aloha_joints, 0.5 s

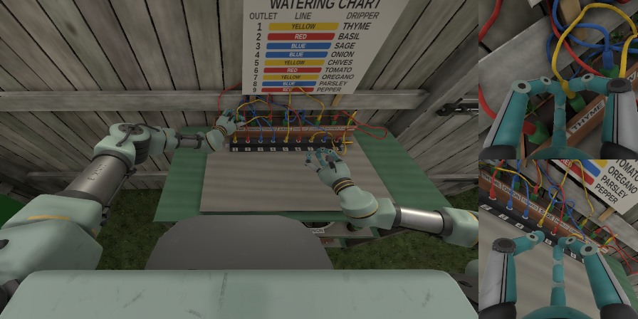R joints 39 72 -84 134 -18 -71 -147, 479 -301 163, 97 10 -22, 10 -99 0, 17, tips 0 -34 147, 8 4 147, -6 4 146. L joints 75 16 -116 68 -23 -47 -123, 749 16 135, 91 -39 -14, -39 -92 3, 7, tips 0 25 130, 6 2 132, -4 1 132. Torso joints 425. Base. Head 0 53. Camera 97 -3 632, 60 0 -80, 0 -100 0
[1.301, 0.275, -2.017, 1.195, -0.399, -0.817, -2.138, 0.05, 0.000, 0.025, 0.130, 0.006, 0.002, 0.132, -0.004, 0.001, 0.132, 0.678, 1.253, -1.460, 2.340, -0.316, -1.238, -2.561, 0.12, 0.000, -0.034, 0.147, 0.008, 0.004, 0.147, -0.006, 0.004, 0.146, 0.425, 0.000, 0.000, 0.000, -0.002, 0.921]

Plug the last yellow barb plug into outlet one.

[1.317, 0.271, -2.027, 1.193, -0.370, -0.799, -2.163, 0.15, 0.000, 0.011, 0.123, -0.020, 0.011, 0.105, 0.020, 0.012, 0.106, 0.682, 1.250, -1.460, 2.334, -0.312, -1.234, -2.563, 0.11, 0.000, -0.034, 0.146, 0.007, 0.004, 0.147, -0.005, 0.003, 0.146, 0.425, 0.000, 0.000, 0.000, 0.000, 0.920]
